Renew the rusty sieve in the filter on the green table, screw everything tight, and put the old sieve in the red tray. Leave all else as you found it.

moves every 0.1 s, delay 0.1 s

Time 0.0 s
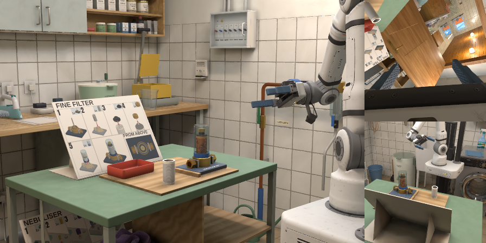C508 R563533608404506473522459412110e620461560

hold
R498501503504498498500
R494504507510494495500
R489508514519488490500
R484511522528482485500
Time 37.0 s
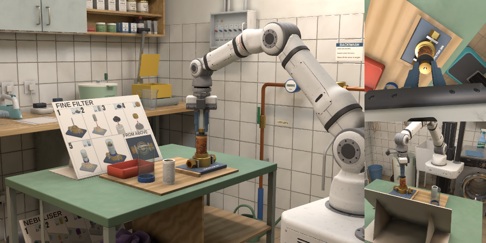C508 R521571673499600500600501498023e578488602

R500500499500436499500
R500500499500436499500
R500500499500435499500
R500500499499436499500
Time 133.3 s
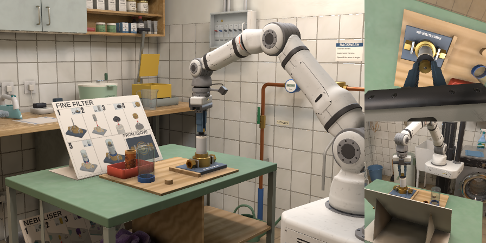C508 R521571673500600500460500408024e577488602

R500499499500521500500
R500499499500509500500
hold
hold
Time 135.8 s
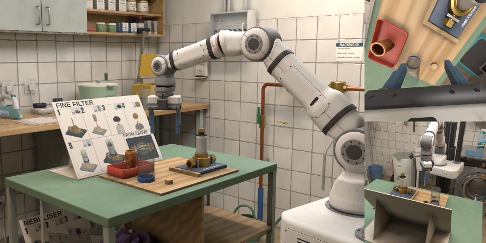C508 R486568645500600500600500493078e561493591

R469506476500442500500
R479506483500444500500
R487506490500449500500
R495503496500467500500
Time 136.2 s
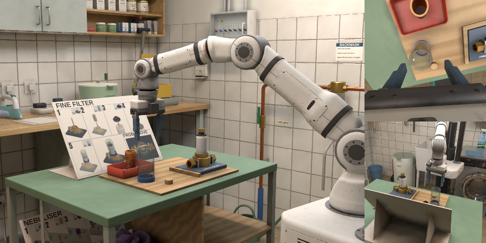C508 R473571635500600500574500567078e553498588

R498500498500486500500
hold
R500500500
hold
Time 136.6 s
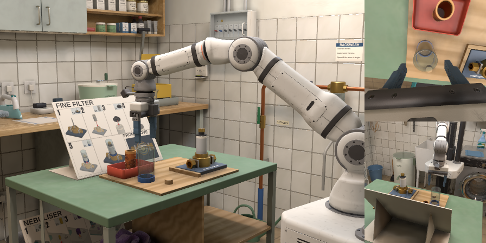C508 R472572634500600500551500586078e552499587

hold
R500513500
R500527499
R501539499
R500538500
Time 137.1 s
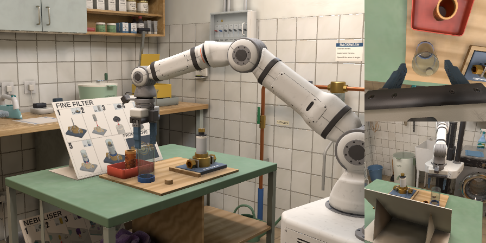C508 R472579634500600500551500586078e551500588

R501528500
R500516500
hold
hold
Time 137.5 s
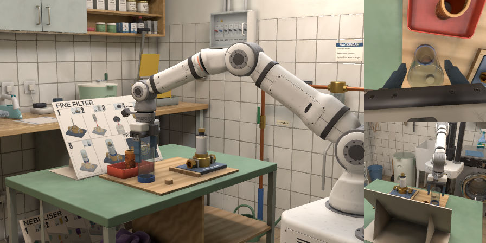C508 R472589634500600500551500586078e550503589

hold
R500500500500500500460
R500500500500500500460
R500500500500500500460
R500499500500500500460
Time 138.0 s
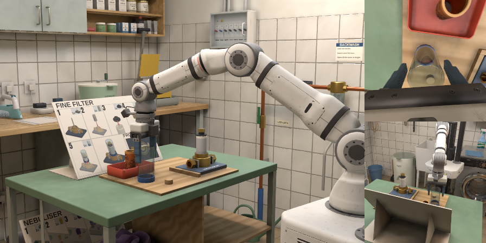C508 R472589634500600500551500586071e549503589

R500499500500500500460
R500500500500500500490
R500499500500500500490
R500499500500500500490
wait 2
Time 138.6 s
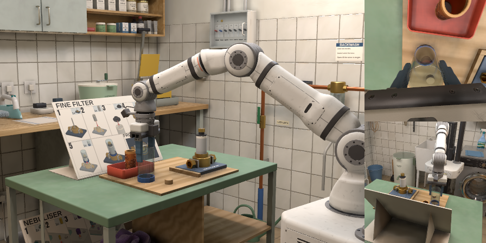C508 R472589634500600500551500586058e549503589

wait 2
R504491502
R509482506500498500500
R519469514500485500500
R528462521499469500500
R535456526499460500500
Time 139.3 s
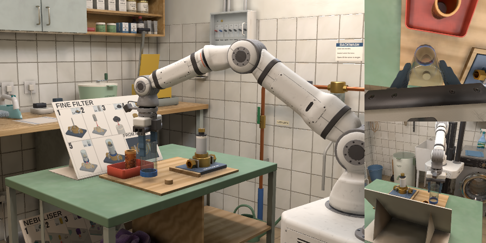C508 R475583636500600500545500589058e552500589

R538455528500459499500
R538456529500459499500
R539457530500460499500
R541458531500460500500
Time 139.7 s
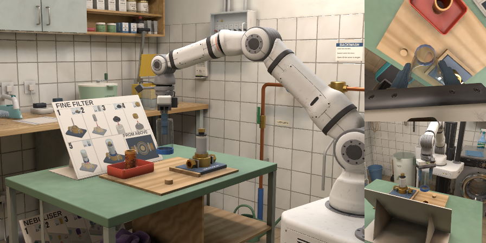C508 R490565647500600500490500600058e563491591

R542459532500460500500
R542461533500460499500
R542466534500461499500
R540477531500460499500
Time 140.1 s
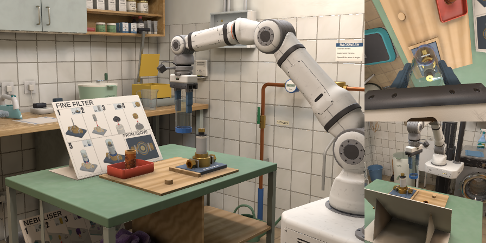C508 R506549660500600499439500579058e573486595

R536490527500459500500
R524504518500456500500
R512512509500457500500
R504510502500471499500
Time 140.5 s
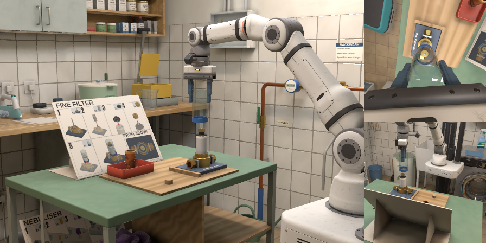C508 R520544671499600499406500534058e579485599

R501504500500487500500
hold
hold
hold
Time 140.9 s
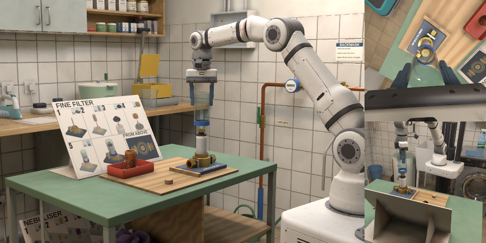C508 R521547672500600500400500508058e579485599

R500509500500501500500
R500520501
R501536501
R500546501
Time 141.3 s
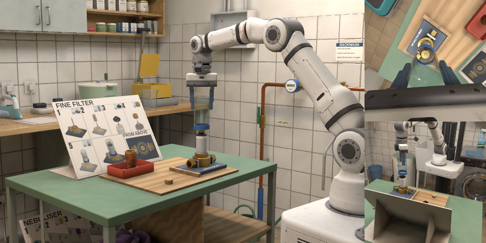C508 R521552672500600500400500509058e579485599

R500549499
R500543499
R500530499
R501519500
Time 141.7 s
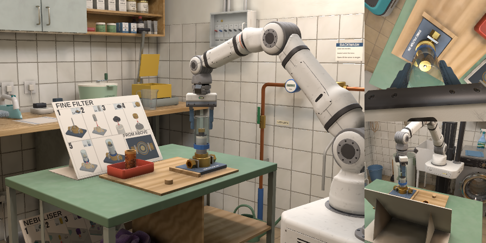C508 R521570672500600499400500509058e578488601

R500511500
R500507500
hold
hold
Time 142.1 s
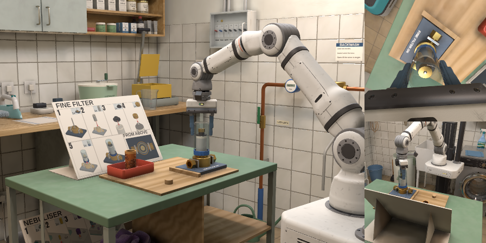C508 R521574672499600500400499509058e577489602

R500501500501524499500
R500501500501548499500
R500501500501562499500
R500501500501563499500
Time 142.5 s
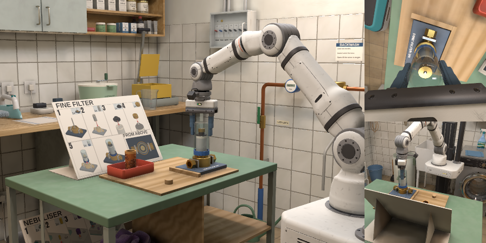C508 R521574672499600500412500548058e577489602

R500501500501563499500
R500501500501563499500
R500501500501564499500
R500501500501564499500
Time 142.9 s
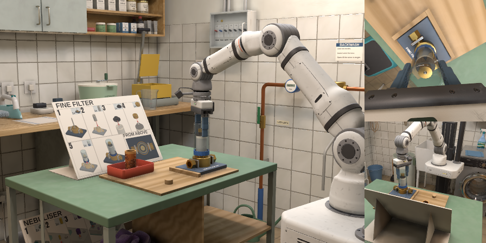C508 R521574672499600500479500598058e577489602

R500501500501563499500
R500501500501563499500
R500501500501564499500
R500501500501564499500
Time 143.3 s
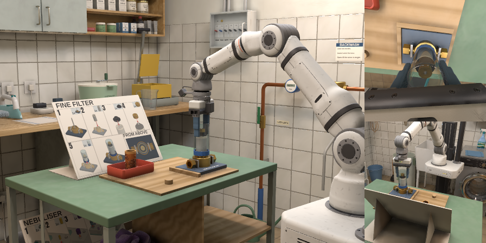C508 R521575673499600499562501579058e577489603

R500501500501563499500
R500501500501563499500
R500501499501563499500
R500501499501564499500
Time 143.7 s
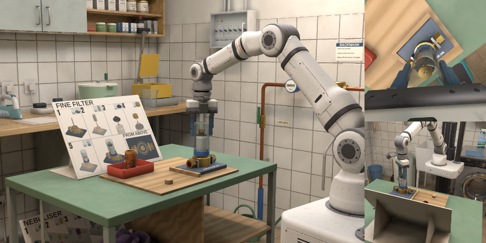C508 R521575673499600500600501504058e577489603

R500501499501564499500
R500501499501564499500
R500501499501563499500
R500501499501563499500
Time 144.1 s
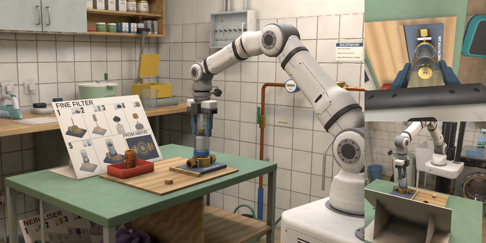C508 R521575673499600500567500426058e577489602

R500501499501563499500
R500501499501559499500
R500501499501539499500
R500501500500517499500
